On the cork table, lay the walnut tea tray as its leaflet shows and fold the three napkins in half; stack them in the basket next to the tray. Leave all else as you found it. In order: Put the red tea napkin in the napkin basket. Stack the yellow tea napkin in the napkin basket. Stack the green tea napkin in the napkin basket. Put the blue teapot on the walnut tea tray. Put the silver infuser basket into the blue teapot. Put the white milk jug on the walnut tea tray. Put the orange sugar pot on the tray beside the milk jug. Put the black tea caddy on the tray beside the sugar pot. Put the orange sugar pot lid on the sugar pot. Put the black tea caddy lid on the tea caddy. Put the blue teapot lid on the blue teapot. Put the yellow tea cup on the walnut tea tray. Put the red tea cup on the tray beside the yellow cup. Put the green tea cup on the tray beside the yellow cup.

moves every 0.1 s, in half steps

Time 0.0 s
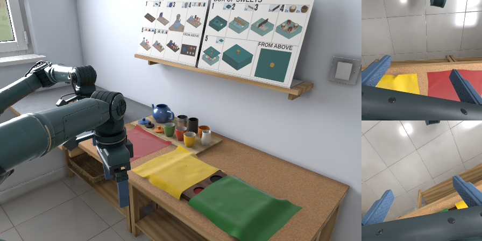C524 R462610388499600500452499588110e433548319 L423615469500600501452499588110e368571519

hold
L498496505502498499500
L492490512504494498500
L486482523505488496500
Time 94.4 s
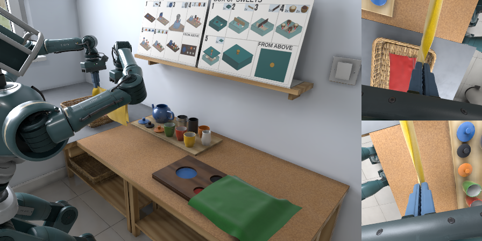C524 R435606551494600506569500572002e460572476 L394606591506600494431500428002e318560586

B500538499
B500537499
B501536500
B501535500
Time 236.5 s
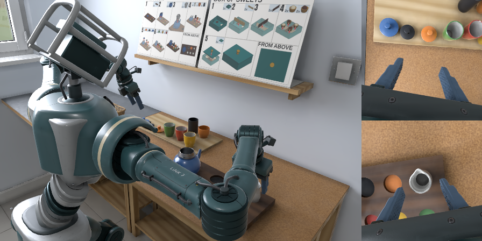C524 R559641436520595524577500436066e521593353 L450619558530593522560500420068e359570558

R495474493
R496478495
R497484497
R497492499
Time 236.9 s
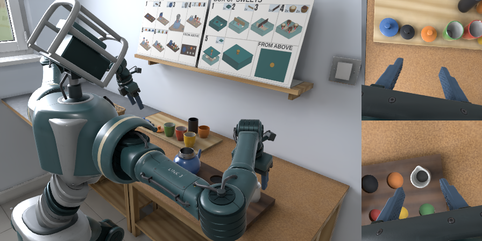C524 R558636435520595524577500436066e520593352 L450619558530593522560500420068e359570558

hold
R500500500
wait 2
R501498506
R501496517500500500503
R500492530
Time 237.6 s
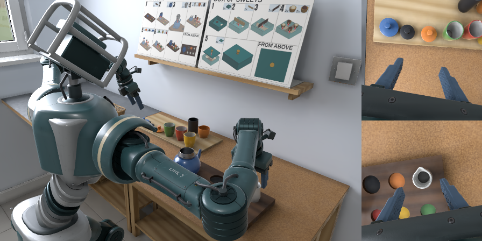C524 R558636437520595524577500436069e521593354 L450619558530593522560500420068e359570558

R501488543
R500484556
R500480565500500500503
R502480569
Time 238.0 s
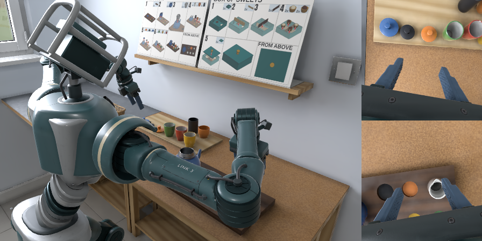C524 R558632449520595524577500436072e530593364 L450619558530593522560500420068e359570558

R502480569
R497484569502496499500
R491490569502490499500
R485496572502482499500e526494556 Le500500500
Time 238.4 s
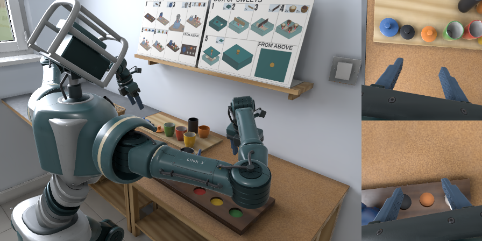C524 R557629463519595524578500438072e539594378 L450619558530593522560500420068e359570558

R479500572504478498500
R476502571506476498500
R476502569506476498500
R476502571504474498500
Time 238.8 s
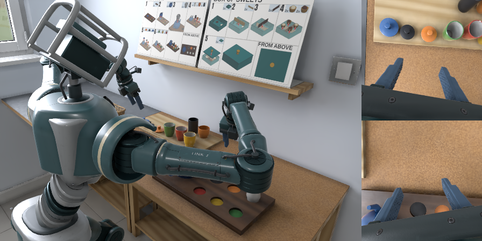C524 R552629480515594530589501454072e543593390 L450619558530593522560500420068e359570558

R476502571504474498500
R476502571504476498500
R476502569504476498500
R474502570504474498500
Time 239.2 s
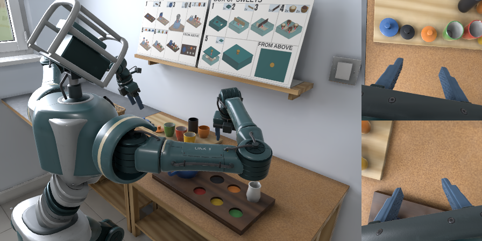C524 R546630496510593535596501472072e546594403 L450619558530593522560500420068e359570558

R474502570506474499500
R476502569506476499500e502500556
R476504569504476498500e500496556
R476502571504476498500
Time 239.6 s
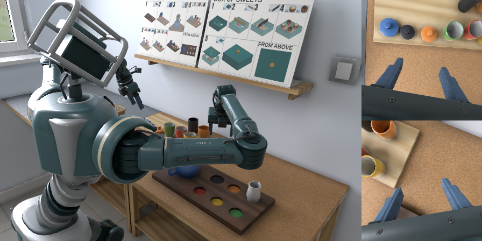C524 R540631512503592539600501491072e546594416 L450619558530593522560500420068e359570558

R476502569504476498500
R477506569504478498500
R479510568504486498500
R482516569502492499500
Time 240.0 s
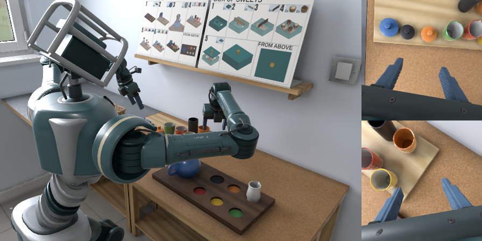C524 R536632525498591541600500506072e543595430 L450619558530593522560500420068e359570558

R484518568
R484520568
R486520567
R486518563
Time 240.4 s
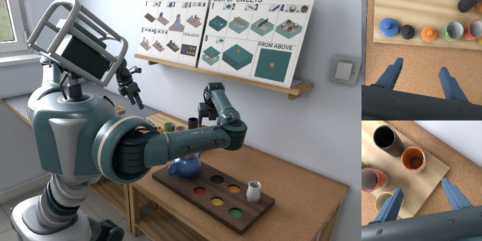C524 R531636542497591541600500508072e538596445 L450619558530593522560500420068e359570558

R487516556
R490514543
R494510531
R495506519
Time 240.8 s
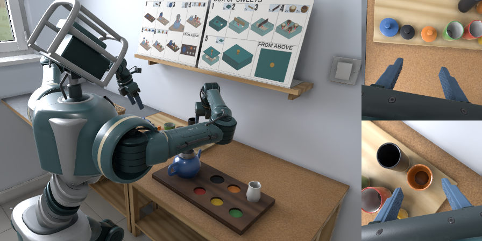C524 R529640552497591541600500508072e532597454 L450619559530593522560500420068e359570558

hold
hold
hold
R500500500
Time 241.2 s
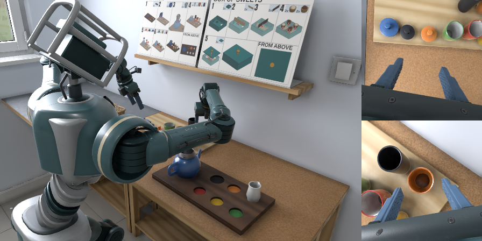C524 R529640553497591542600499508072e532597455 L450619558530593522560500420068e359570558

R501504502
R500508504
R500510504501500502500
R499510503
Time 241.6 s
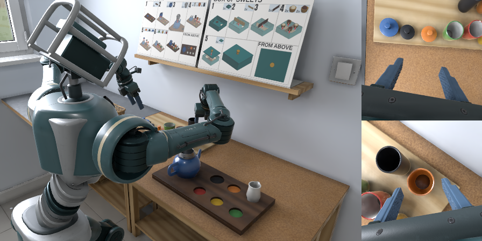C524 R529642554497591542600500508072e531598456 L450619559530593522560500420068e359570558

R499510503
R500510504
R500510504
R500510504
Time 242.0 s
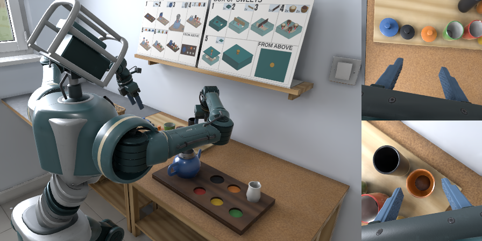C524 R529644555496591542600500508072e531599456 L450619558530593522560500420068e359570558

R500510504
R498510505
R498510505
R500512504
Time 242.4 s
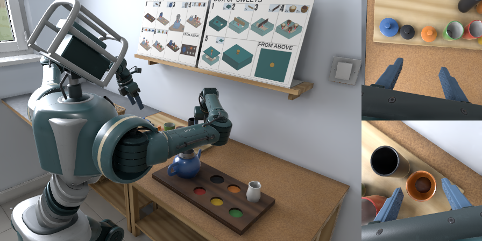C524 R528646556496591542600500508072e530600457 L450619558530593522560500420068e359570558

R502512504
R500510504
R500510504
R500510504
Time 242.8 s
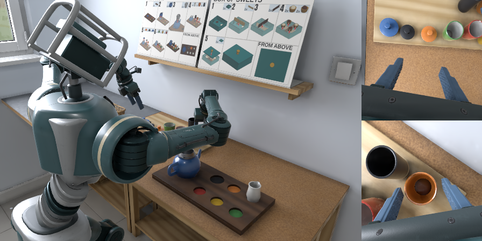C524 R528649557496591542600500508072e529601458 L450619558530593522560500420068e359570558

R500510504
R500510504
R500508504
R499506503
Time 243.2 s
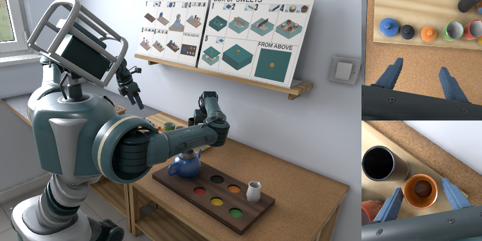C524 R528650558496591542600500508072e528602459 L450619558530593522560500420068e359570558

R498504501
R500502500
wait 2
R500500500500502500490
hold
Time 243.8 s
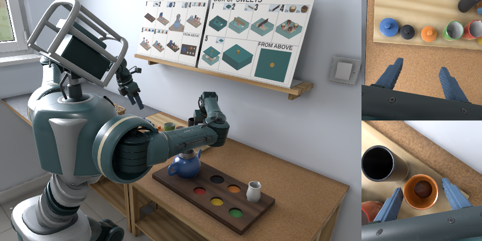C524 R528651558497591542600500507068e528602459 L450619558530593522560500420068e359570558

hold
hold
R500500500500500500491
hold
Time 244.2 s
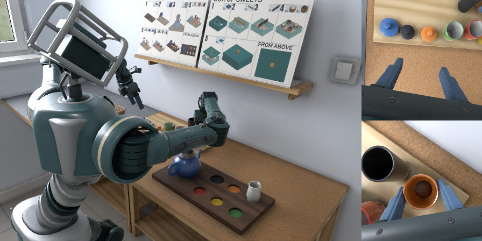C524 R528651558497591542600500507056e528602459 L450619558530593522560500420068e359570558

hold
hold
R500500500500500500490
R500500500500500500490
R500500500500500500490
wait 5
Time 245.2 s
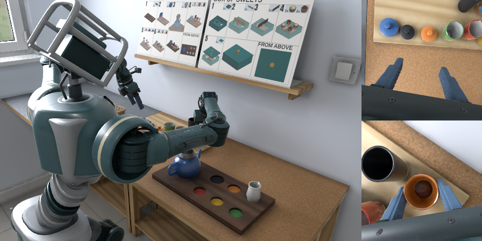C524 R528651558497591542600500507055e528602459 L450619558530593522560500420068e359570558

R501492497
R501482493
R503472486503498501500
R508468479
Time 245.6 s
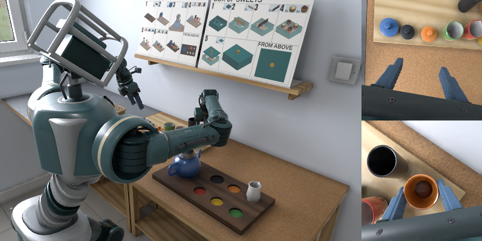C524 R529647556496590543600500508055e530601457 L450619559530593522560500420068e359570558

R516472467
R518478457
R522484451
R525484448
